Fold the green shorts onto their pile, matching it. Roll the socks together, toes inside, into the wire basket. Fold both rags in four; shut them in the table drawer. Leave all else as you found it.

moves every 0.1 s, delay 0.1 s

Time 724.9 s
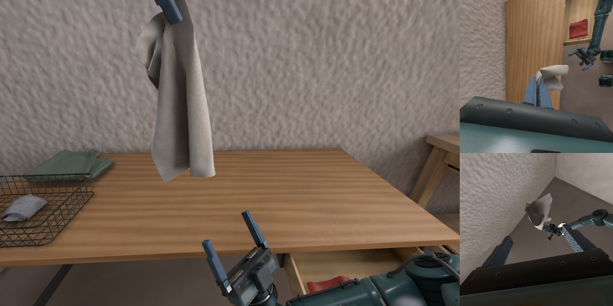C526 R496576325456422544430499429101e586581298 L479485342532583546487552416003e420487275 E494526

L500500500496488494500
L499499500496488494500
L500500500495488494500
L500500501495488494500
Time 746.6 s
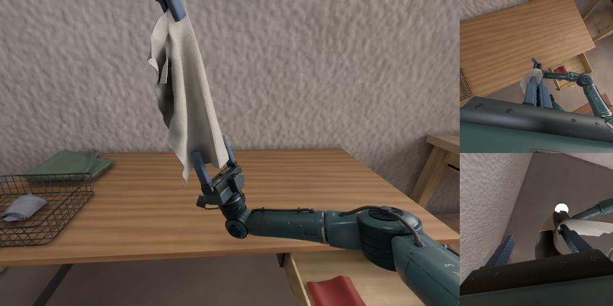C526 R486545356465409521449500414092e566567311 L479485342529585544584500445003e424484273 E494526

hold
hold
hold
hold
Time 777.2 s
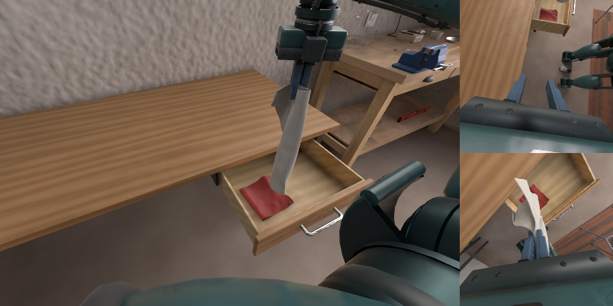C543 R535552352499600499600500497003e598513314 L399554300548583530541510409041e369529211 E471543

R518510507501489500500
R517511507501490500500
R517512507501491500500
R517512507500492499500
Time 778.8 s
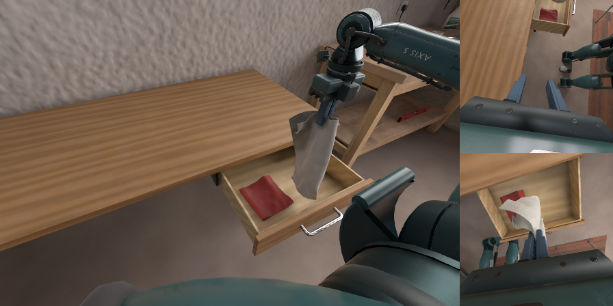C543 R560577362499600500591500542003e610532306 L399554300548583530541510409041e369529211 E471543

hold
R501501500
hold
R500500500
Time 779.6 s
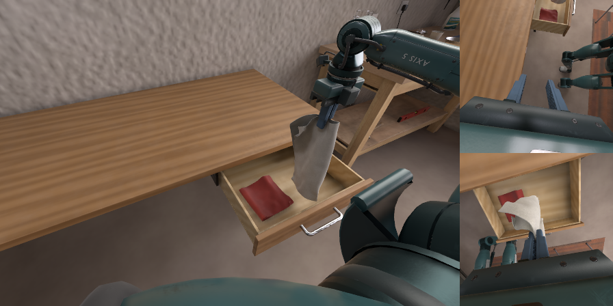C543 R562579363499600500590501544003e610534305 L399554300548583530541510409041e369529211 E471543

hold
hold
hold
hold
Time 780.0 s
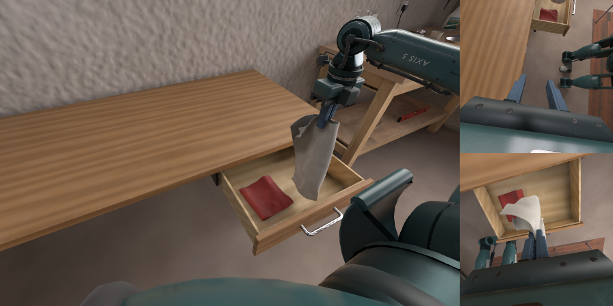C543 R562579363499600500590501544003e610534306 L399554300548583530541510409041e369529211 E471543

hold
hold
hold
hold
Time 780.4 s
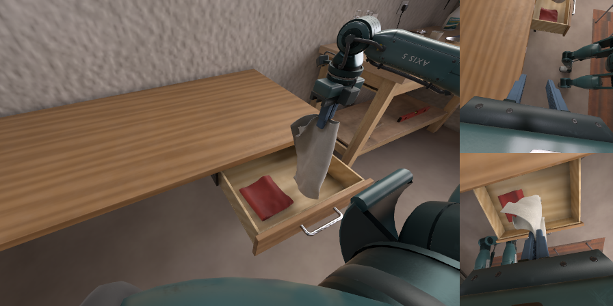C543 R561579363499600500590501544003e610534306 L399554300548583530541510409041e369529211 E471543

hold
hold
hold
hold
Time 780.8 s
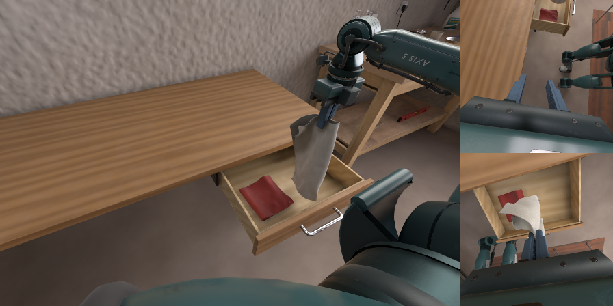C543 R561579363499600500590501544003e610534306 L399554300548583530541510409041e369529211 E471543

hold
hold
hold
hold
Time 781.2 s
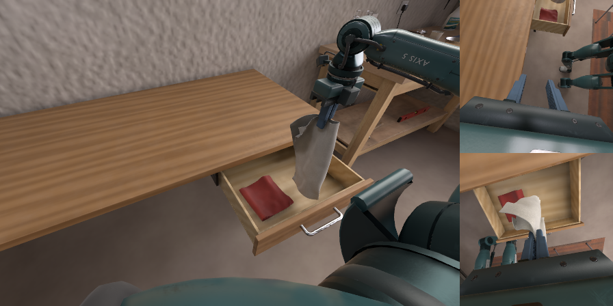C543 R561579363499600500590501544003e610534306 L399554300548583530541510409041e369529211 E471543

hold
hold
hold
hold
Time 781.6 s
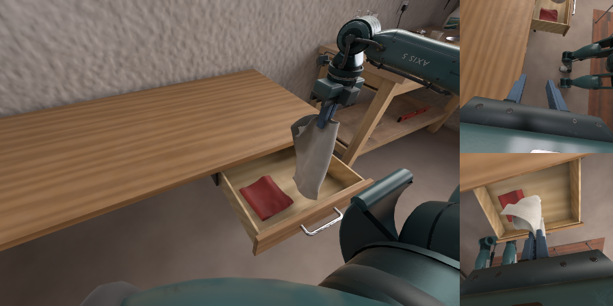C543 R561579363499600500590501544003e610534306 L399554300548583530541510409041e369529211 E471543

hold
hold
hold
hold
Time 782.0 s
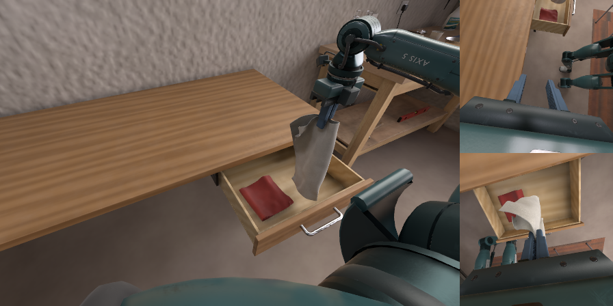C543 R561579363499600500590501544003e610534306 L399554300548583530541510409041e369529211 E471543

hold
hold
hold
hold
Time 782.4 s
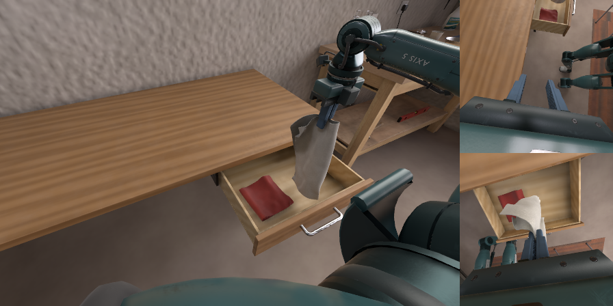C543 R561579363499600500590501544003e610534306 L399554300548583530541510409041e369529211 E471543

hold
hold
hold
hold
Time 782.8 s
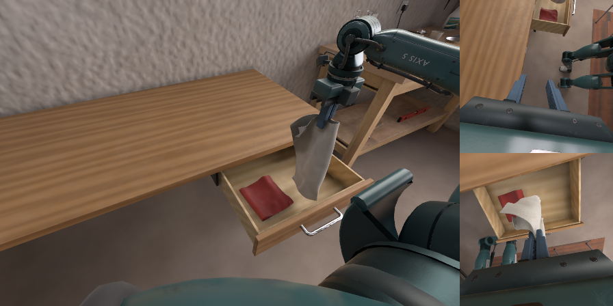C543 R561579363499600500590501544003e610534306 L399554300548583530541510409041e369529211 E471543

hold
hold
hold
hold
hold
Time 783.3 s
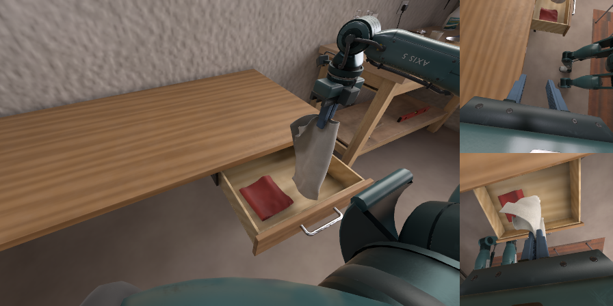C543 R561579363499600500590501544003e610534306 L399554300548583530541510409041e369529211 E471543

hold
hold
R502500502
R505500505
R508500508
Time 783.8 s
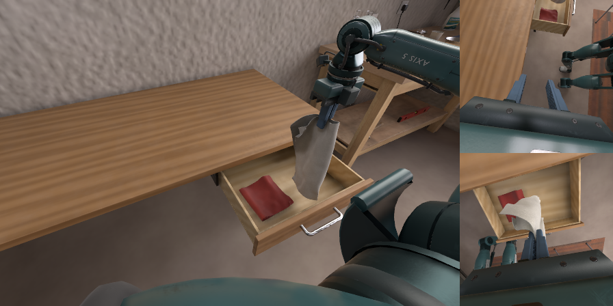C543 R562579363499600500590501544003e610534306 L399554300548583530541510409041e369529211 E471543

R510500509
R511501510
R511501510
R511501511
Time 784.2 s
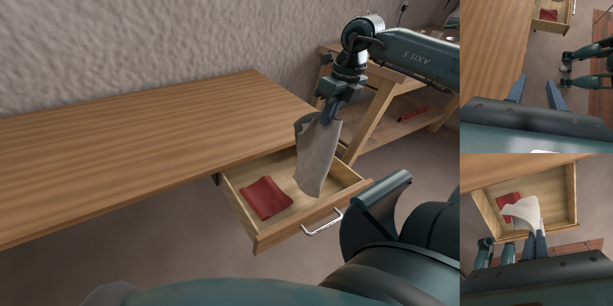C543 R566579367499600500590501544003e610533306 L399554300548583530541510409041e369529211 E471543

R511500510
R511500510
R511501510
R511501511
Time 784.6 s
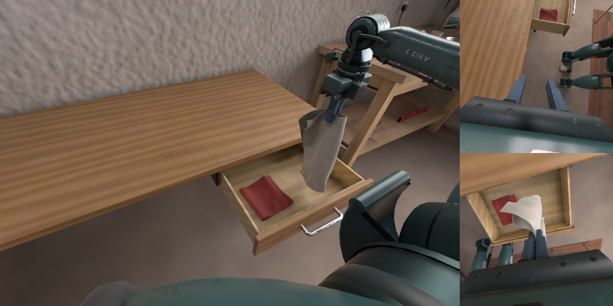C543 R570579371499600500590501544003e609533307 L399554300548583530541510409041e369529211 E471543

R511501510500499499500
R511500510
R511500510
R511501510
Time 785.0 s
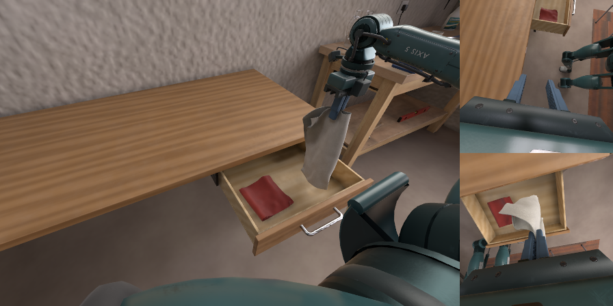C543 R575580375500600500590500545003e608532308 L399554300547583530541510409041e369529211 E471543

R511501510
R511501511
R511500511
R511501510
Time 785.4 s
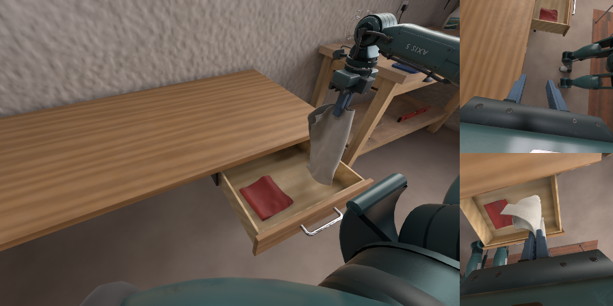C543 R580580380500600500590500545003e607530310 L399554300547583530541510409041e369529211 E471543

R511501510
R511500510
R510500510
R509500508
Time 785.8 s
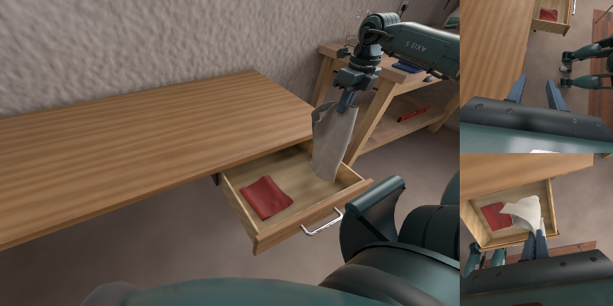C543 R584580384500600500589500545003e605529312 L399554300547583530541510409041e369529211 E471543

R506500506
R503500504
hold
hold
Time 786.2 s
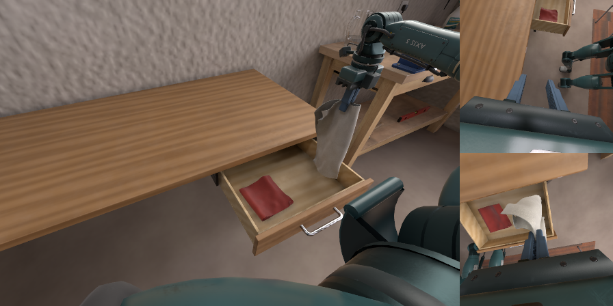C543 R587580387500600500589500545003e604528313 L399554300547583530541510409041e369529211 E471543

hold
hold
hold
hold
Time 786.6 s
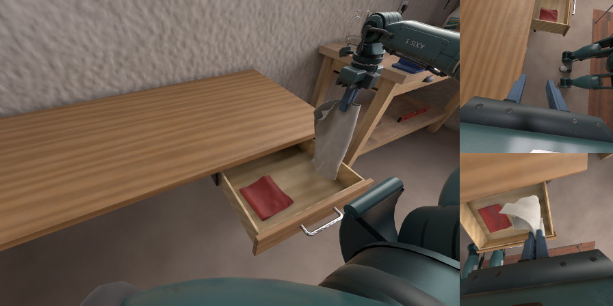C543 R587580387500600500589500545003e604528313 L399554300547583530541510409041e369529211 E471543

hold
hold
hold
hold
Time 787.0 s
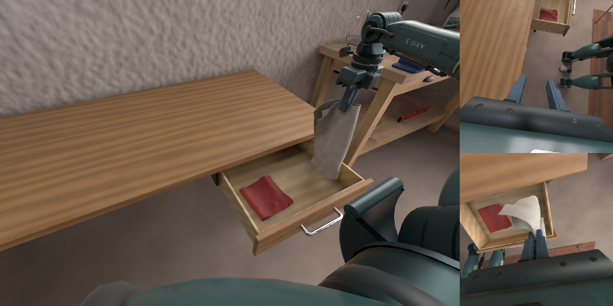C543 R587580387500600500589500545003e604528313 L399554300548583530541510409041e369529211 E471543

R499502499
R498505498
R497509497501500499500
R496511497
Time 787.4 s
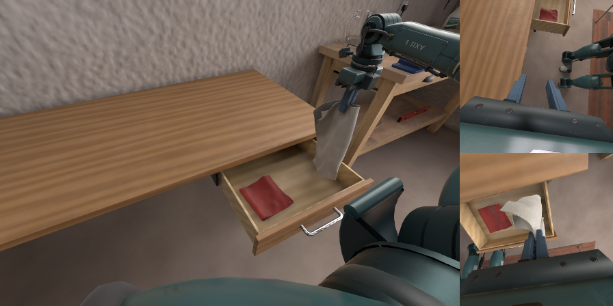C543 R587581386500600500590500545003e604529313 L399554300548583530541510409041e369529211 E471543

R494512496501500499500
R493511496501500499500
R492509495501500498500
R491508495501500498500
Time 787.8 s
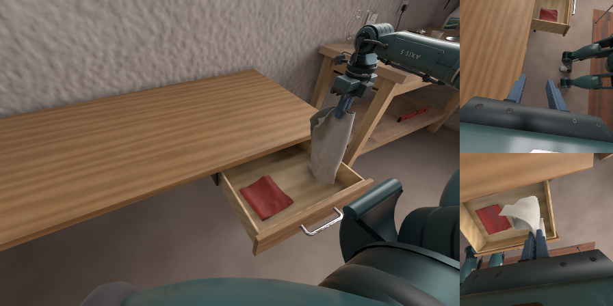C543 R584586385502600502589497545003e605530312 L399554300548583530541510409041e369529211 E471543

R490507494501500498500
R490506494501500498500
R490506494501500498500
R490506494501500498500
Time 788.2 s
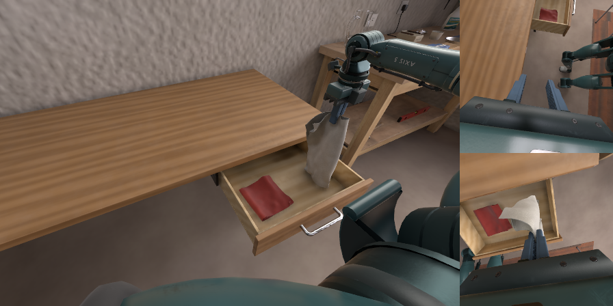C543 R581589382505600503589494544003e606531311 L399554300547583530541510409041e369529211 E471543

R490506494501500498500
R490507494501500498500
R491507494
R491508494
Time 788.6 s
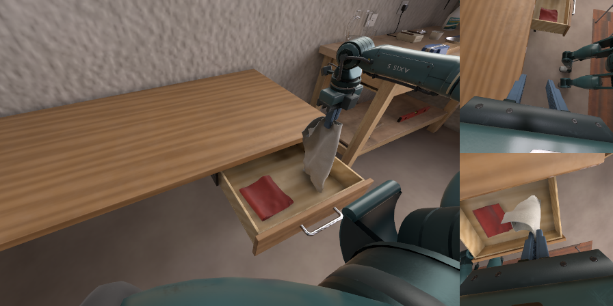C543 R576592380508600505589491544003e606532310 L399554300547583530541510409041e369529211 E471543

R491508495
R491508495
R490508495500500499500
R491508494
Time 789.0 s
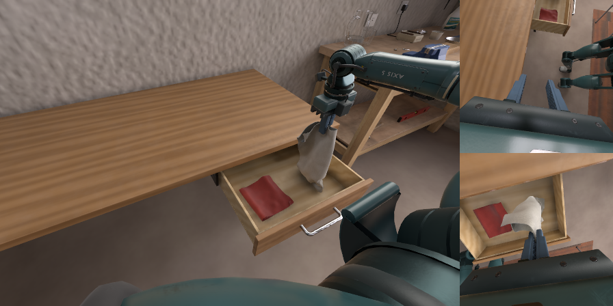C543 R572595378509600505589490544003e606532310 L399554300547583530541510409041e369529211 E471543

R491509494
R492509494
R491509495501500500500
R491509495
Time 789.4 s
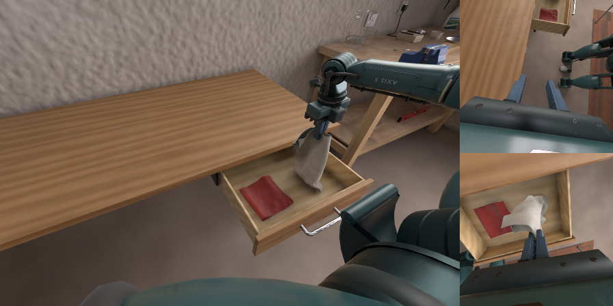C543 R569599375509599505589489544003e606533311 L399554300547583530541510409041e369529211 E471543

R491509495
R492509495
R492509494500500499500
R491509494
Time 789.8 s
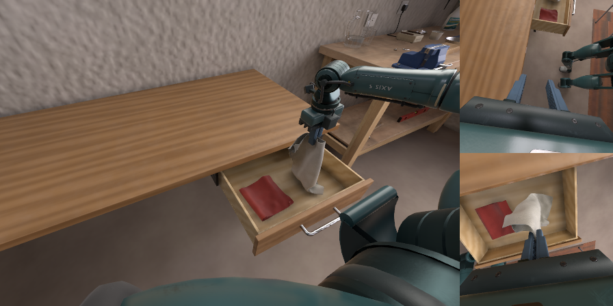C543 R565603373510599505589489544003e606533312 L399554300547583530541510409041e369529211 E471543

R491509494500500500500
R491509495
R491509495500500501500
R491510495499500501500
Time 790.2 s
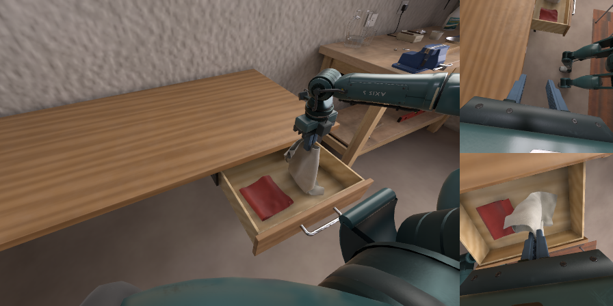C543 R561607371510599505589489544003e605533313 L399554300547583530541510409041e369529211 E471543

R492510494
R492509494500500501500
R492509494500500501500
R491509495
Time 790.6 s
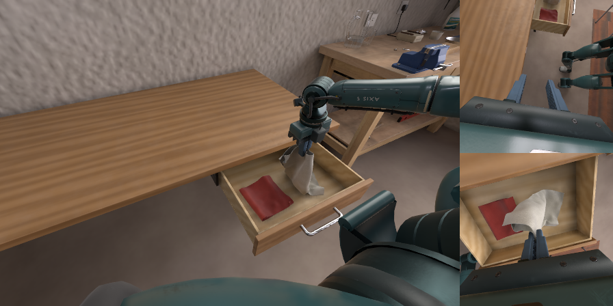C543 R558611368509599505589490544003e603533314 L399554300547583530541510409041e369529211 E471543

R491510495499500501500e497504504
R492510495e498506503
R493510495500500501500e498507503
R492510495500500501500
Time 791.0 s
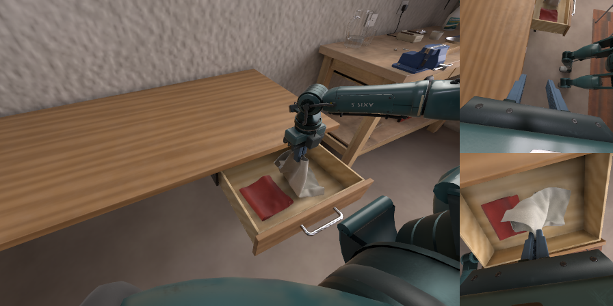C543 R554615366508600504589491544003e602535315 L399554300548583530541510409041e369529211 E471543

R492510494499500502500
R492510495498500503500
R492511494498500504500
R493511495498500504500
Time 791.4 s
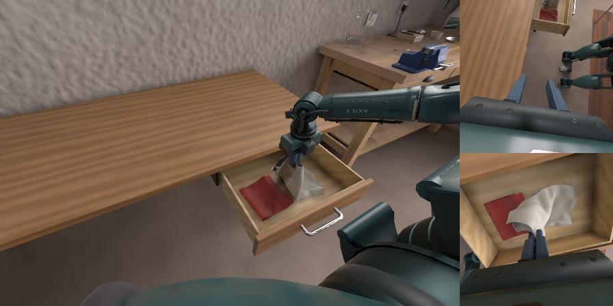C543 R551619364505600502590494544003e601536316 L399554300547583530541510409041e369529211 E471543

R494509495499500504500
R496506497499500503500
R498503498
hold
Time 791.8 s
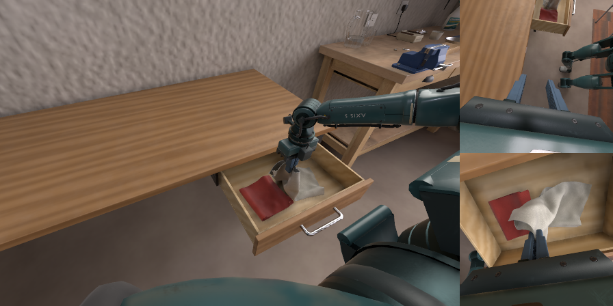C543 R548623362500600500590500544003e601537317 L399554300548583530541510409041e369529211 E471543

hold
hold
hold
hold
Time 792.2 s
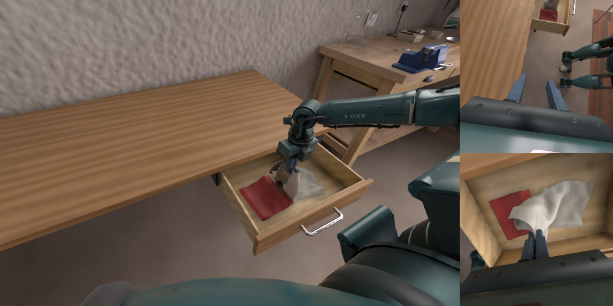C543 R548623361500600500590500544003e601537317 L399554300548583530541510409041e369529211 E471543

hold
hold
hold
hold
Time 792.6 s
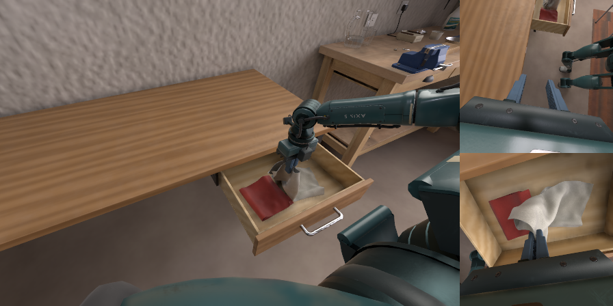C543 R548623361500600500590500544003e601537317 L399554300548583530541510409041e369529211 E471543

hold
hold
hold
R501500502499501501500
R503500504499502502500
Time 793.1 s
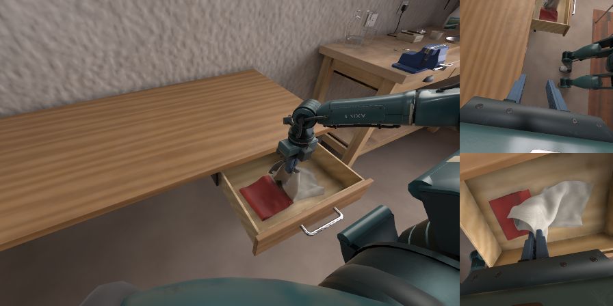C543 R548623361500600500590500544003e601537317 L399554300548583530541510409041e369529211 E471543

R506500506499504504500
R509500507498505505500
R510500507498506506500
R510499507498506506500
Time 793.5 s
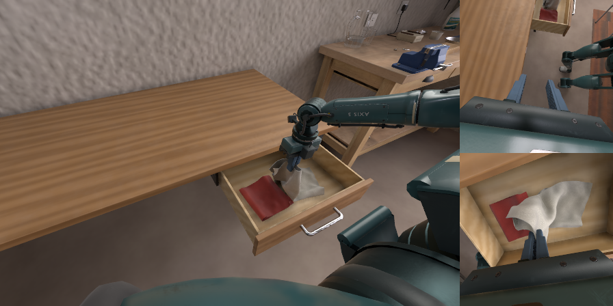C543 R550623364495600498592506539003e602537316 L399554300548583530541510409041e369529211 E471543

R510499507498506506500
R509500506498505506500
R510502505498505507500
R511502504498504507500
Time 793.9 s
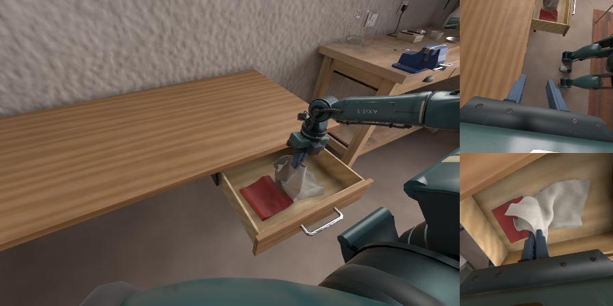C543 R555623367486599496594515531003e604538314 L399554300548583530541510409041e369529211 E471543

R511503503498503506500
R510503503498503506500
R511505503497504506500
R511505502497504506500
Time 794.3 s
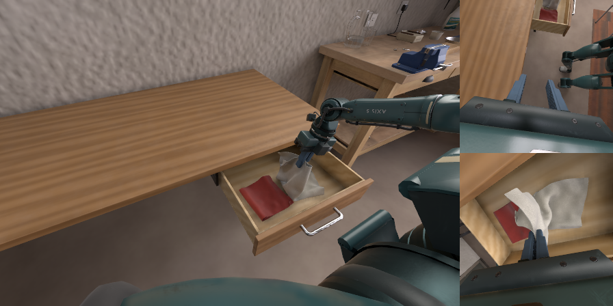C543 R559624368476597494594524525003e606539312 L399554300548583530541510409041e369529211 E471543

R510505502498503506500
R510505502498503506500
R511505503499502505500
R511506503499501505500
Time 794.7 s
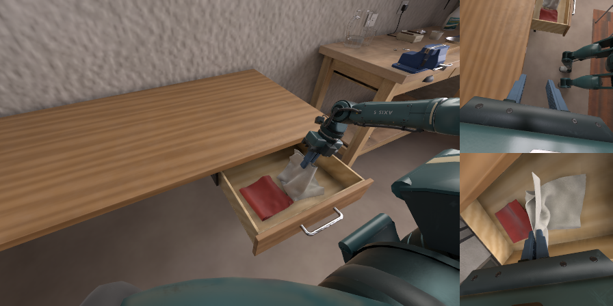C543 R564627369468594492592533520003e606540311 L399554300548583530541510409041e369529211 E471543

R510507503499500505500
R510507502499500504500
R509507502500501504500
R509507502500501504500
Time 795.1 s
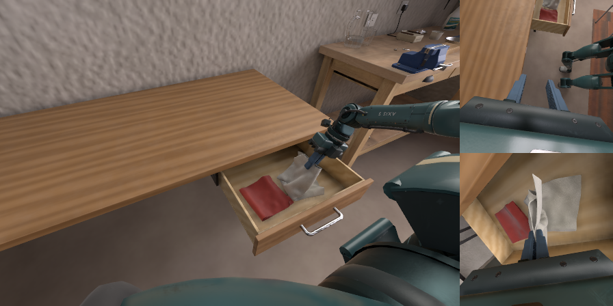C543 R568629370461592491590540518003e606541312 L399554300548583530541510409041e369529211 E471543

R510508503499500504500
R510508503499500504500
R509508503499500504500
R508508502500501504500
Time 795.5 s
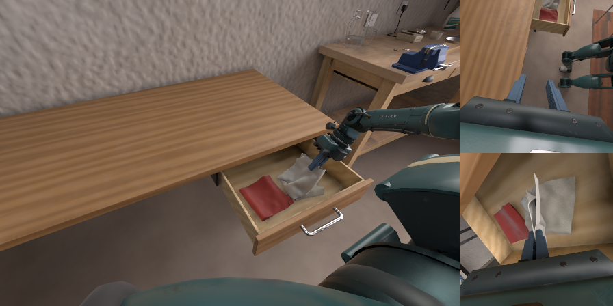C543 R572633371456589491588545517003e604542313 L399554300547583530541510409041e369529211 E471543

R506507502500501503500
R505505501500500502500
R503503501
hold
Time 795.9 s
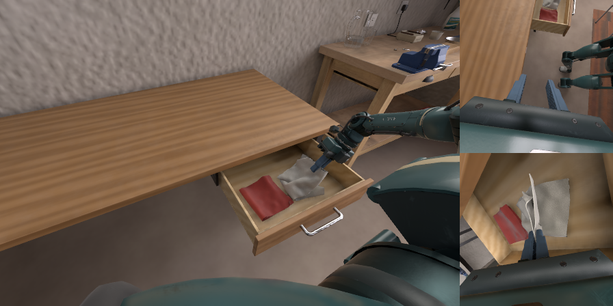C543 R575635372452587490586549517003e602544315 L399554300547583530541510409041e369529211 E471543

R500500500
hold
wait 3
R501502500
R503505499500501499500
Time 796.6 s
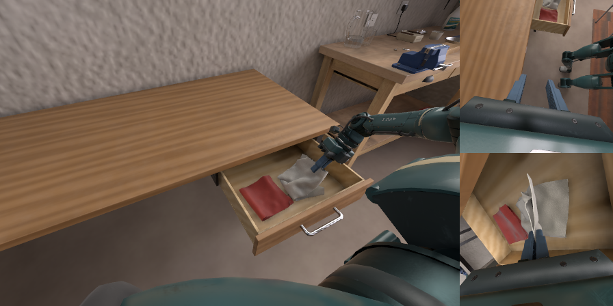C543 R575636372452587490585549517003e602545315 L399554300548583530541510409041e369529211 E471543

R505508499500501497500
R506509498501501496500
R506510499501501496500
R507510499501501497500
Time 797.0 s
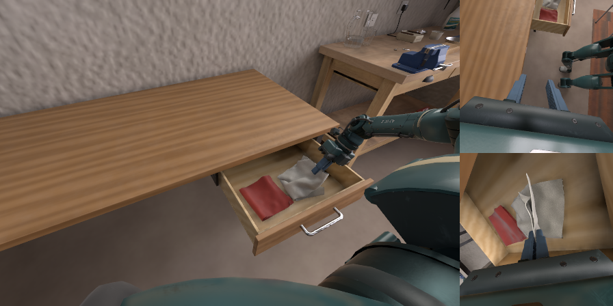C543 R577639371455589491587546516003e602545315 L399554300548583530541510409041e369529211 E471543

R506510499501500497500
R506510498500500496500
R506510499500501496500
R507510499501501496500
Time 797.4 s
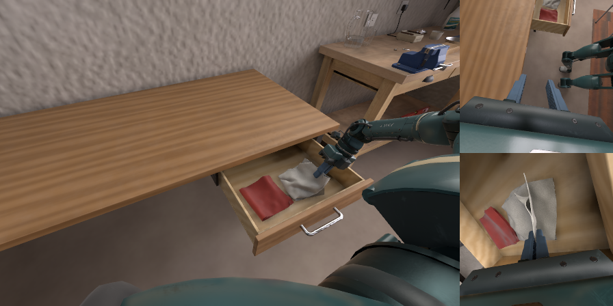C543 R580643371459591492589542516003e601546316 L399554300547583530541510409041e369529211 E471543

R506508499501501497500
R504506499
R502503500500500499500
hold
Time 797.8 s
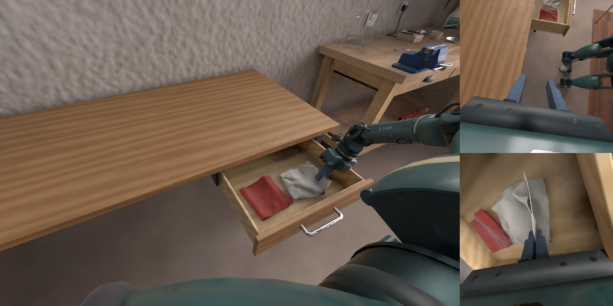C543 R582646370463593494591538515003e601547316 L399554300548583530541510409041e369529211 E471543

hold
hold
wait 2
R500500500500500500519
hold
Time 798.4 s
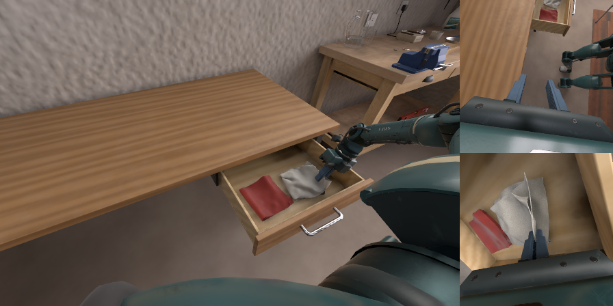C543 R582646370463593494591537516003e601547316 L399554300548583530541510409041e369529211 E471543

hold
hold
hold
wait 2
R503499500
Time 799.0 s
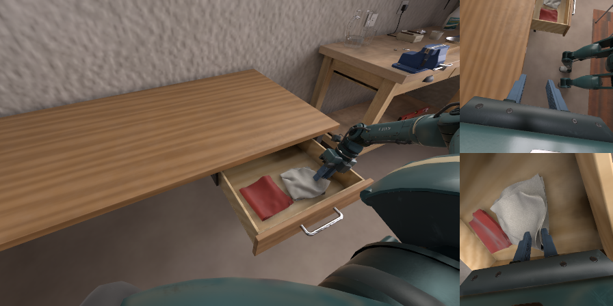C543 R582646370463593494591537516022e601547316 L399554300548583530541510409041e369529211 E471543

R506497501
R511494502
R513491503
R514489503
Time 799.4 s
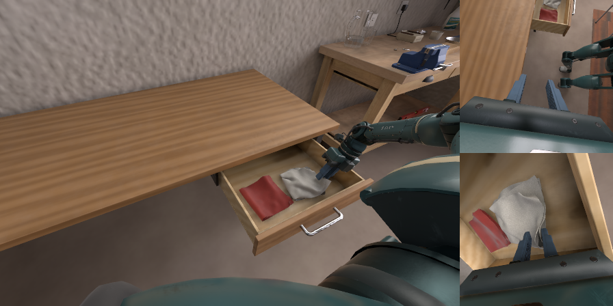C543 R585645371463593493592537515022e601547316 L399554300548583530541510409041e369529211 E471543

R512487502
R510486502
R508485502500500500503
R507484501
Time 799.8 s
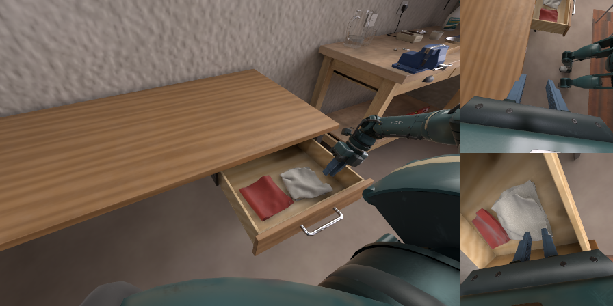C543 R590639372463593494591537516022e603545314 L399554300548583530541510409041e369529211 E471543

R506484500
R503484499502497499500
R502483497504494498500
R500483496504492497500
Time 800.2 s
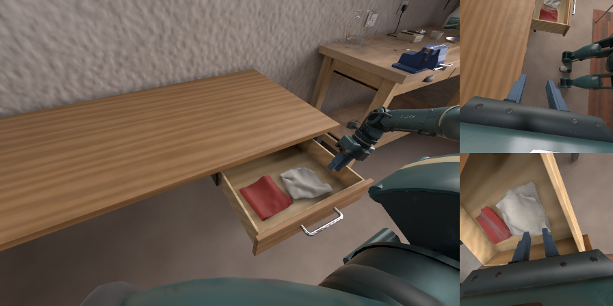C543 R592632372464593494591536519025e606543311 L399554300548583530541510409041e369529211 E471543

R500483496504492497503
R498484496504492498500
R498484495504493498500
R496484495504493498500
